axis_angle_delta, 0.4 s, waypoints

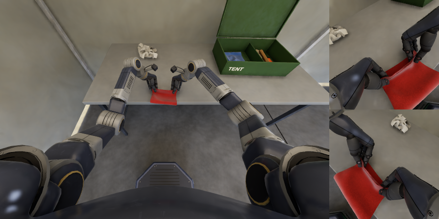R 606 -57 32, -33 24 -91, 92 31 -25, 0, tips 15 38 126, 21 52 126, 4 50 126, -13 47 122, -27 49 110. L 622 61 30, -34 -24 -91, -91 31 26, 0, tips 15 -39 126, 20 -52 126, 5 -52 126, -13 -47 122, -28 -49 109. Base. Head 0 57. Camera 105 0 583, 54 0 -84, 0 -100 0

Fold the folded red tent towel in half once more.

right position: 0.5 0.0 -0.1; rotation: -0.77 0.29 0.57 0.1; gripper: 0.8; thumb: 0.0 -0.5 -0.1; index: 0.1 1.1 0.0; middle: 0.1 1.2 -0.1; ring: 0.0 1.1 0.0; little: -0.1 1.2 0.0
left position: 0.6 0.0 0.0; rotation: 0.76 -0.54 0.37 0.1; gripper: 0.7; thumb: 0.0 0.6 -0.2; index: 0.0 -0.9 -0.1; middle: 0.0 -0.9 -0.2; ring: 0.0 -1.4 0.0; little: 0.1 -1.2 0.0
base: 0.0 0.0 0.0
head: 0.2 -0.1
